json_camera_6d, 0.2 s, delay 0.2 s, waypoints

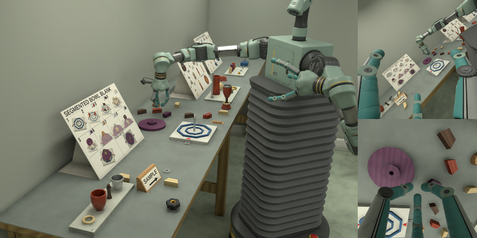R -105 -82 2027, -7 87 49, 62 -35 71, 20, tips 0 -19 147, 15 9 146, -15 9 146. L 373 -150 1425, -69 -21 69, 72 -19 66, 142, tips 0 82 147, 71 -41 147, -71 -41 147. Base. Camera 778, 1 -93 -37
{"right": {"position": [-0.105, -0.082, 2.027], "rotation": [-0.785, -0.351, 0.511, 0.616, -0.346, 0.708], "gripper": 0.020, "thumb": [0.000, -0.019, 0.147], "index": [0.015, 0.009, 0.146], "middle": [-0.015, 0.009, 0.146]}, "left": {"position": [0.373, -0.150, 1.425], "rotation": [0.005, -0.957, -0.289, 0.725, -0.195, 0.661], "gripper": 0.142, "thumb": [0.000, 0.082, 0.147], "index": [0.071, -0.041, 0.147], "middle": [-0.071, -0.041, 0.147]}, "base": [0.000, 0.000, 0.000]}

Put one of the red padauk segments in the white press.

{"right": {"position": [-0.116, -0.114, 2.096], "rotation": [-0.785, -0.351, 0.511, 0.616, -0.348, 0.707], "gripper": 0.048, "thumb": [0.000, -0.032, 0.146], "index": [0.028, 0.016, 0.146], "middle": [-0.028, 0.016, 0.146]}, "left": {"position": [0.373, -0.149, 1.425], "rotation": [0.006, -0.958, -0.287, 0.725, -0.194, 0.661], "gripper": 0.142, "thumb": [0.000, 0.082, 0.147], "index": [0.071, -0.041, 0.147], "middle": [-0.071, -0.041, 0.147]}, "base": [0.000, 0.000, 0.001]}
